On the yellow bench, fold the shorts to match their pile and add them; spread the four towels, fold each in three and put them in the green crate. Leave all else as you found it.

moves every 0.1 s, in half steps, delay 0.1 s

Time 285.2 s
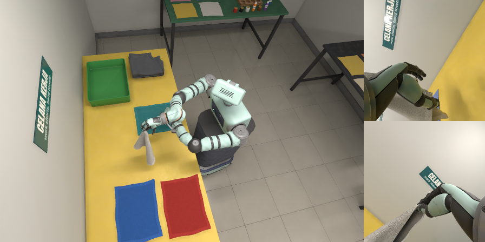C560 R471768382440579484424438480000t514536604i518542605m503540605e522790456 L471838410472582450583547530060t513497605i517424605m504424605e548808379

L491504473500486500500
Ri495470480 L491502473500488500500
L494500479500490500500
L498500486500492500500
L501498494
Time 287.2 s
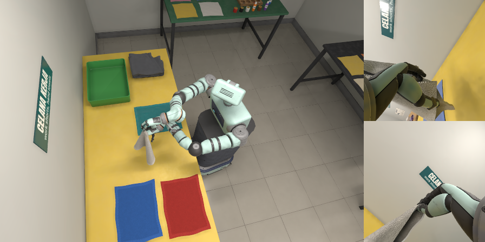C560 R471768382440579484424438480000t514536604i518542605m503540605e522790456 L471841396479581445579547540060t513497605i517424605m504424605e550811375

hold
hold
hold
hold
hold
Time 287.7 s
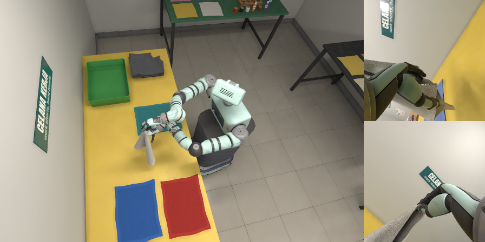C560 R471768382440579484424438480000t514536604i518542605m503540605e522790456 L471841396479581445579547540060t513497605i517424605m504424605e550811374

hold
hold
hold
hold
hold
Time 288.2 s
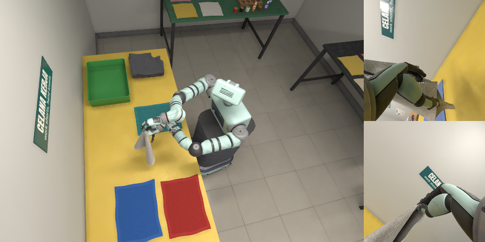C560 R471768382440579484424438480000t514536604i518542605m503540605e522790455 L471841396479581445579547540060t513497604i517424605m504424605e550811374

hold
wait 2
L502498500498498498500t500495500i500507500m500505500
L502498498493496495500
L504498497489494494500t500495500m500505500
L504498497487492494500t500495500i500503500m500505500e493496521
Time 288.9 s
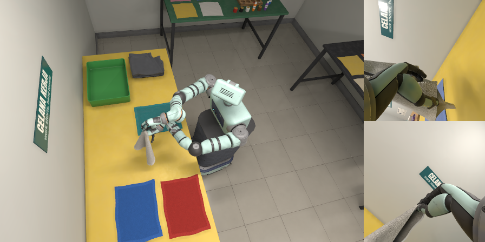C560 R471768382440579484424438480000t514536604i518542605m503540605e522790456 L471841395482580442579547540052t513494605i517429605m504428605e550811376

L503498495487490494500t500489499i500507500
L503498495489492494500t500499500i500501500m500502500
L503500495491494495500t500490499i500507500m500504500
L504498497491496497500t500503500i500498500m500501500
hold
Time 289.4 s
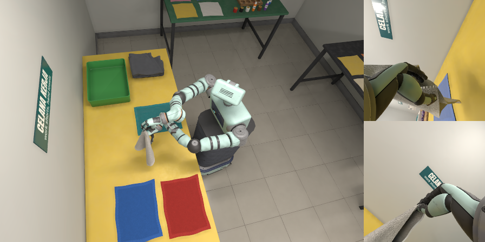C560 R471768382440579484424438480000t514536604i518542605m503540605e522790455 L472841393491574433579547541040t513486604i517435605m504433605e548811381

Lm500498500
Lm500499500
hold
hold
hold
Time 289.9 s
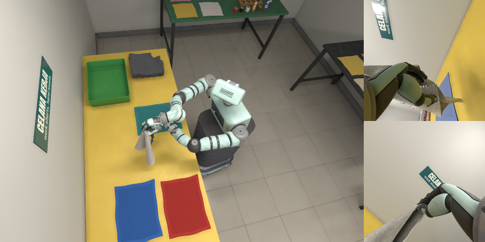C560 R471768382440579484424438480000t514536604i518542605m503540605e522790455 L472841393492572431579547540043t513488604i517433605m504433605e548811381

hold
hold
hold
hold
hold
hold
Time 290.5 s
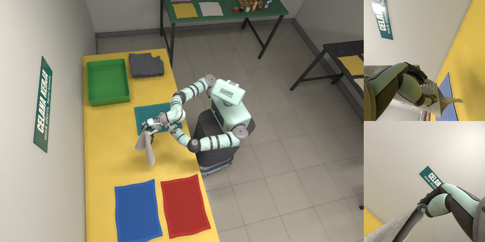C560 R471768382440579484424438480000t514536604i518542605m503540605e522790455 L472841393492572431579547540043t513489604i517433605m504433605e548811381

Lt500497500i500502500m500502500
Lt500492500i500507500m500508500
Lt500488500i500512500m500512500
Lt500489500i500511500m500511500
Lt501490498i500506499m500503499
Lt502474491i500516495m500508497
Lt505463480i499525489m500513494
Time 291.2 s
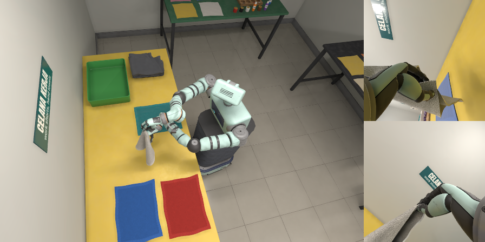C560 R471768382440579484424438480000t514536604i518542605m503540605e522790455 L472841393492572431579547540019t513476604i517445605m504444605e548811381

Lt504467481i499523489m500513495
Lt504475485i499519491m500509497
Lt503480489i498517493m500506499
Lt502485493i499514495m501504500
Lt501491497i499511497m501502501
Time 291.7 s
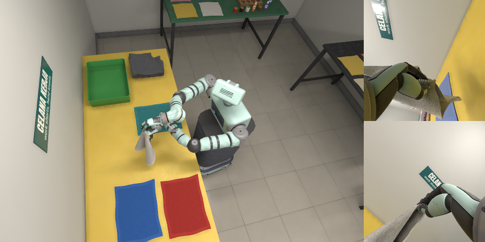C560 R471768382440579484424438480000t514536604i518542605m503540605e522790455 L472841393492572431579547540000t514462600i518451604m503453602e548811381

Lt498496499i496507498m500500501
Lt499499501i498505499m500499501
L504498501t499501501
Lt499503501i500504499m500499501
Lt499503501i500503499
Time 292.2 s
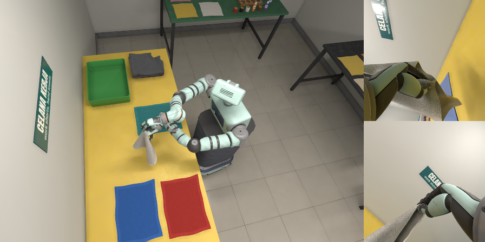C560 R471768382440579484424438480000t514536604i518542605m503540605e522790455 L472842393492572431579547540000t514463602i518450605m503453604e548812381

Lt500503501
Ri495470480 Lt500503501i500501500
Lm500499500
Lt500502501
Lt500502501
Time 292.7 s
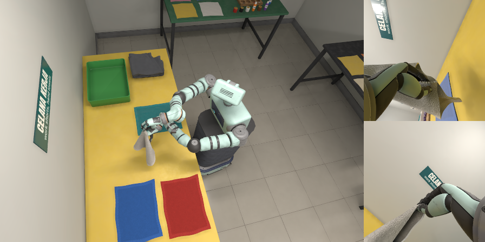C560 R471768382440579484424438480000t514536604i518542605m503540605e522790455 L472842393492572431579547540003t513467603i518452605m503452605e548812381

hold
Li500499500
hold
hold
hold
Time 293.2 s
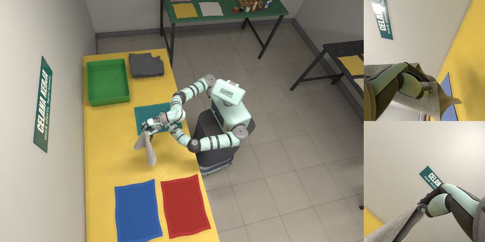C560 R471768382440579484424438480000t514536604i518542605m503540605e522790455 L472842393492572431579547540005t513469604i518451605m503451605e548812381

hold
hold
hold
hold
hold
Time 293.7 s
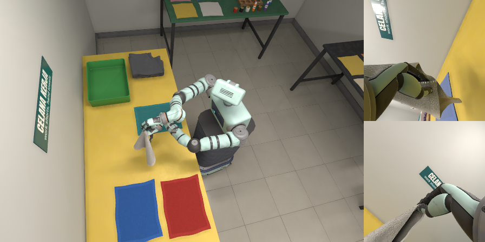C560 R471768382440579484424438480000t514536604i518542605m503540605e522790455 L472842393492572431579547540005t513469604i518451605m503451605e548812381

hold
hold
hold
hold
hold
